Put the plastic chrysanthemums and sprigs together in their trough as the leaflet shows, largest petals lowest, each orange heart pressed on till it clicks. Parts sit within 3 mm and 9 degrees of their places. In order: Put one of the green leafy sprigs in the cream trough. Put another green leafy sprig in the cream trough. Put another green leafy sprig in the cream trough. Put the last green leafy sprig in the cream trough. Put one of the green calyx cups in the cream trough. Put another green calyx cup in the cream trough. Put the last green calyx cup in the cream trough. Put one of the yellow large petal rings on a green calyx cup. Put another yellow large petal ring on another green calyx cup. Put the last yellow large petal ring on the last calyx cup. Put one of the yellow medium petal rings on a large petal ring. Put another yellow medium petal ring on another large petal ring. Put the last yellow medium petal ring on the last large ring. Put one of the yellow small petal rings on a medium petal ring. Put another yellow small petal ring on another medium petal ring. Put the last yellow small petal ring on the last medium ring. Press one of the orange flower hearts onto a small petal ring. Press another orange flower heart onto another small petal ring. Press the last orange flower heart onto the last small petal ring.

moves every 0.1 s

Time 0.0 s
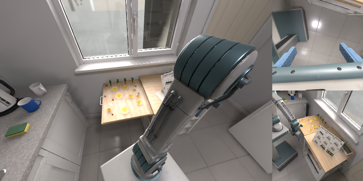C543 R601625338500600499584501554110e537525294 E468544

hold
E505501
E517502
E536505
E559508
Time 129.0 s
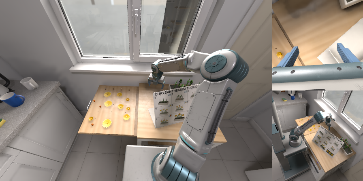C545 R540645403510597522592499461098e573546321 E503546

R438513476499495501500e477497508
R438514474499495501500e474498508
R438515473499495501500e472499509
R440516471499495501500e471501510
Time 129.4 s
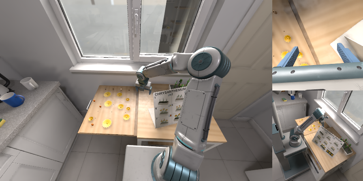C545 R514651391508597522594500467098e562544324 E503546

R441516470499495500500e470502511
R442518468499495500500
R443519468499496501500
R443519467499496501500
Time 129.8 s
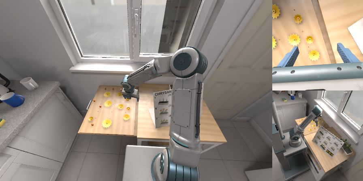C545 R490658378506598521596500473098e548546329 E503546

R444519467499495500500e463510512
R444520466500495500500e462513512
R444521467500496501500e460516511
R444522467499496501500e457518509
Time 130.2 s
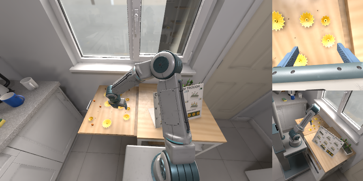C545 R466667363504598520598500479098e531551333 E503546

R445523468499495500500e455520508
R447526469500495500500e454523507
R450530470500496501500e454526505
R461533477500497501500e461527505
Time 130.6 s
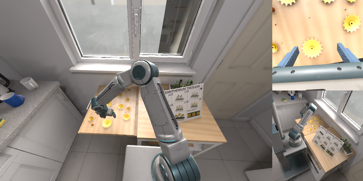C545 R447677352504598520599499485098e512561336 E503546

R474534484
R488529493500499500500
R496522497
R499512500
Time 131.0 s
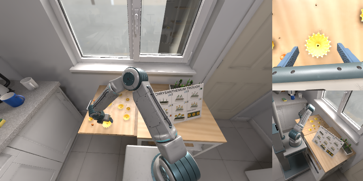C545 R440690347503598520599499487098e502570338 E503546

hold
hold
hold
R501508500
R502517501
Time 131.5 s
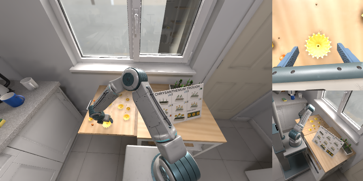C545 R440691347503598520599500487098e501571338 E503546

R501520501
R500515500
R500510499
R500505500
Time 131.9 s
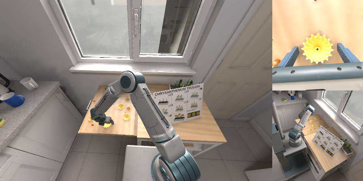C545 R440699347503598520599499487098e498575339 E503546

hold
hold
R500500500500500501460
R500500500500500501460
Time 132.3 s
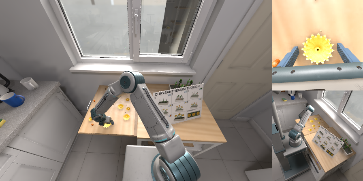C545 R440699347502598520599500487098e498576339 E503546

R501499500500500500460
hold
R500500500
hold
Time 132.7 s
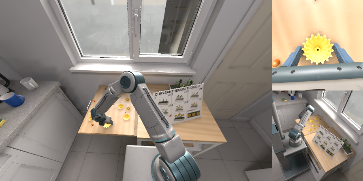C545 R440699347503598520599500487080e498576339 E503546

R500500500500500500460
R500500500500500500490
R500500500500500500490
R500500500500500500490
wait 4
R501490500e506496501
R502480501
R511469506
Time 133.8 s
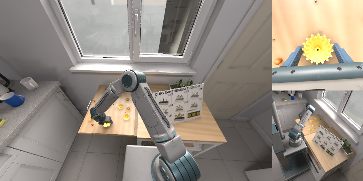C545 R440695348503598520599500487080e501573339 E503546

R522464511
R536463519
R546466524499500500500e548471498
R552470528e552475498
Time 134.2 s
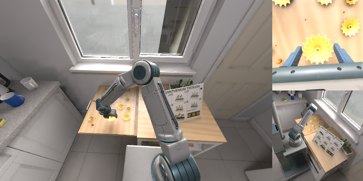C545 R451682354502598520599500487080e516560337 E503546

R555473529e551478496
R555475529e549480492
R555476529e547482490
R555477530e546485489
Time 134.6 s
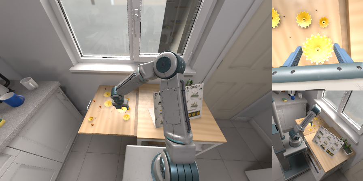C545 R477669368502598519599500487080e537551334 E503546

R555477530e544488487
R555477530499501499500e542491486
R555477530e540493486
R555477530499500500500e538494486
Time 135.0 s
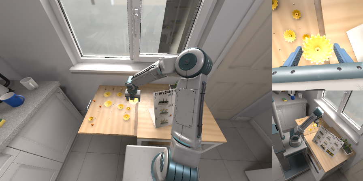C545 R500659381503598519599500486080e555547329 E503546

R556478529e537497487
R556479530e535500489
R556481530e532504491
R556484531e530507493
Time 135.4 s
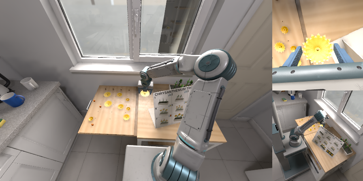C545 R523650393502598518599500487080e570547324 E503546

R557485531e528509495
R558486531e527511497
R558487531e525513499
R558489531e523516502
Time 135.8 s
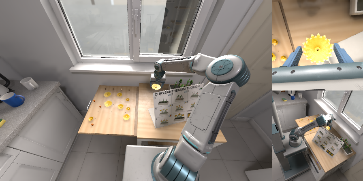C545 R547644407502598518599500487080e582552322 E503546

R558490532e521518504
R558491532501500500500e519521507
R558491532e517523509
R558492532501500499500e515526512
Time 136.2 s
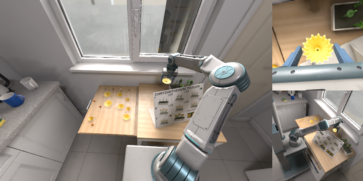C545 R572640420502598518599501487080e590560325 E503546

R558493532
R556498531501500499500
R551504529
R539514522
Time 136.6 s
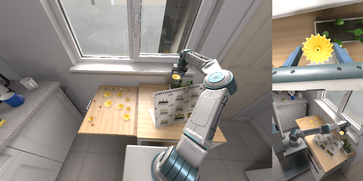C545 R596639433502598519599500487080e593574333 E503546

R525522514
R512523507
R503519503
R499512500501499500500
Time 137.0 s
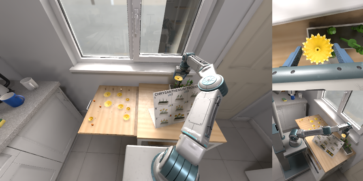C545 R603648436503598519599500487080e594582337 E503546

hold
hold
hold
hold
hold
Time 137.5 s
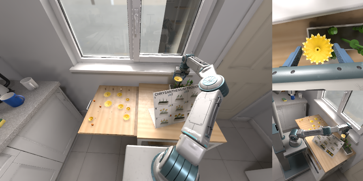C545 R602649436502598520599500487080e595582337 E503546

R500501500
R499503501
R499505501
R499506500
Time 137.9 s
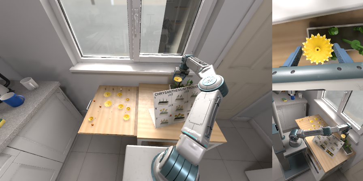C545 R602651437502598520599500487080e594582337 E503546

R499506501
R500504502
R500503503
hold
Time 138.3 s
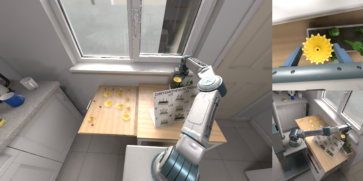C545 R602653437502598520599500487080e594583338 E503546

R500502501
hold
R500504500
R500506500e503504501
R501508501e503506500
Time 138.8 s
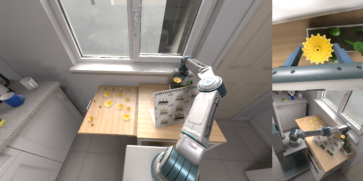C545 R602654437503598520599500487080e595584338 E503546

R500506501e503505500
R500506501e502503500
R500507501
R500507501
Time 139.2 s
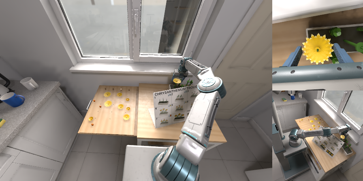C545 R602657437502598520599500487080e595586338 E503546

R500506501
R500500500
hold
hold
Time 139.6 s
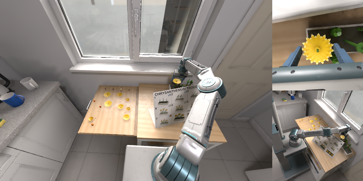C545 R602657437502598520599500487080e596586338 E503546

hold
hold
hold
R500500501
R500502501
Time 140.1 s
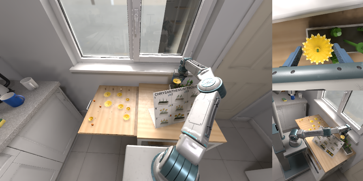C545 R602657437502598520599500487080e595586338 E503546

R500504501
R500506501
R500507501
R500507501
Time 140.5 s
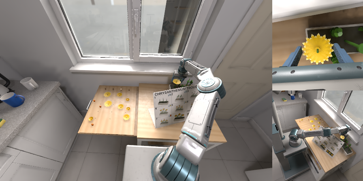C545 R602659437502598520599500487080e596586339 E503546

R500507501
R500507501
R500506501500500500510
R500504501
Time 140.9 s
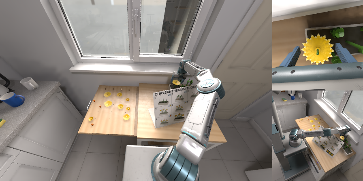C545 R602662437502598519599500487090e596588339 E503546

hold
hold
hold
hold
R500490500
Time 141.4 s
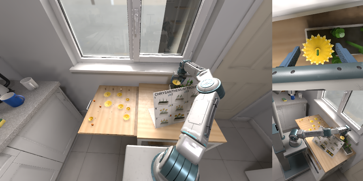C545 R602662437502598520599500487090e596588339 E503546

R500478500
R498467500
R494463500
R481467501501499500500
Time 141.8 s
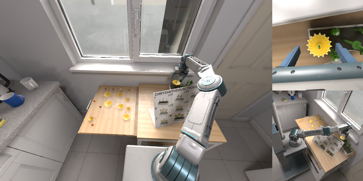C545 R600648437502598520599500487090e593582338 E503546

R466477501502498499508e493481495
R450489502504498499500
R440498503504497500500
R434504503504496500500
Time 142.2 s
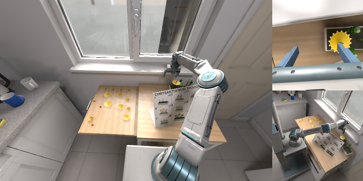C545 R578644439502597525600500492098e589574337 E503546

R432507503504496500500e480489505
R433508502505496500500e479491506
R433508502505496500500e477493508
R433509501504496500500e474495510
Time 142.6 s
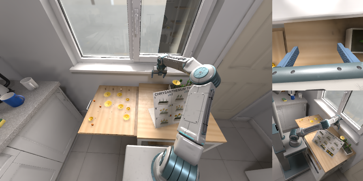C545 R550647439501595532600500497098e580570339 E503546

R432510501504496500500e471497511
R433511501504496500500e469499511
R434511500505497500500e468501512
R434512499505497501500
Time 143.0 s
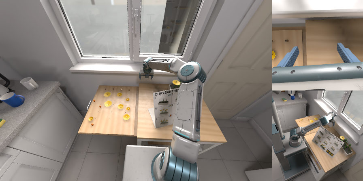C545 R525651439500593537600499502098e567569344 E503546

R434513499504496501500
R434513499504496500500
R433513499504496500500e460509511
R434514498505496501500e461512510
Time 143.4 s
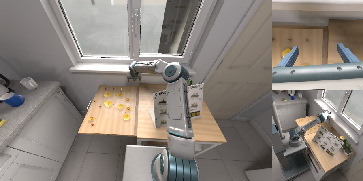C545 R494658439497590543600500508098e551572349 E503546

R435515497505496501500e459514509
R434515496504496500500e456516507
R433514497504496500500e455519506
R435517496504496501500e454522504
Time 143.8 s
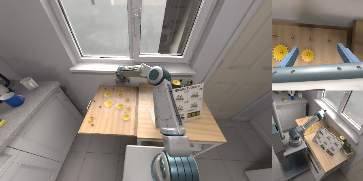C545 R466665437494588547599500513098e532579352 E503546

R435518496505496501500e454524501
R435518495505496501500e452528500
R435519495504497501500
R438523495504497501500
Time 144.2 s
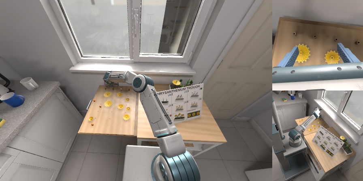C545 R439673435491585552598500518098e512591352 E503546

R442526495504496501500
R455530496503497501500
R470532498502498501500
R486529500
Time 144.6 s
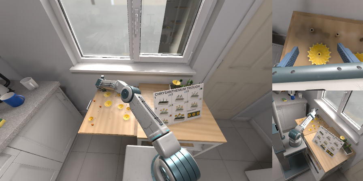C545 R423686433488583554598500522098e495608348 E503546

R495522500
R500511501
R500504500501500500500
hold
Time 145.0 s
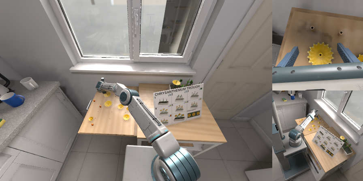C545 R422690433488583555598500522098e493613347 E503546

hold
R504502497
R507505495
R506509496
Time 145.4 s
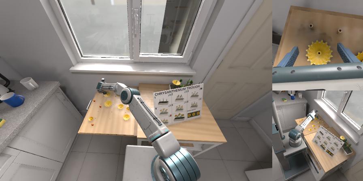C545 R423691432488582555598500522098e494610348 E503546

R503514497e503506502
R501516499e502512501
R501514500
R500509500
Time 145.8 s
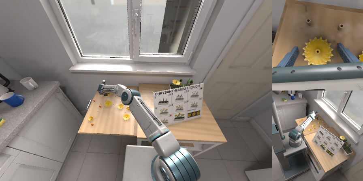C545 R424697431488583555598500522098e495614348 E503546

R500504500
hold
hold
R500500500500500500460
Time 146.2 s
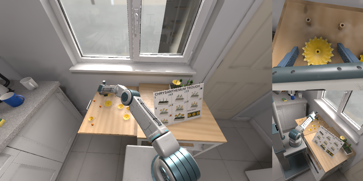C545 R424698431488582555598500522098e495615348 E503546

R500500499500500500460
R500500499500500500460
R500500500500500500490
R500500500500500500490
